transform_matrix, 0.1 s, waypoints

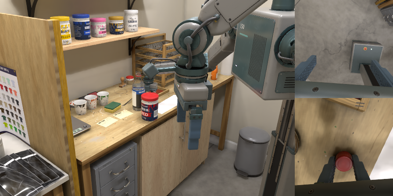R 440 -694 817, 0 0 -100, -94 35 0, 33. L 450 377 1211, 0 0 -100, 0 -100 0, 110. Camera 585 891 1511, -8 -92 -39, -100 8 1
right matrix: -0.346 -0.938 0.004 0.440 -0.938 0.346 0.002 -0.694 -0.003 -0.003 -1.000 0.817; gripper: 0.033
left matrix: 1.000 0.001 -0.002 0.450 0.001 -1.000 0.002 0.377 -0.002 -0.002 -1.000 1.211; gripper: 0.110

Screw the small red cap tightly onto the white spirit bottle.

right matrix: -0.348 -0.937 0.005 0.440 -0.937 0.348 0.008 -0.693 -0.009 -0.002 -1.000 0.834; gripper: 0.000
left matrix: 1.000 0.001 -0.001 0.451 0.001 -1.000 0.001 0.378 -0.001 -0.001 -1.000 1.210
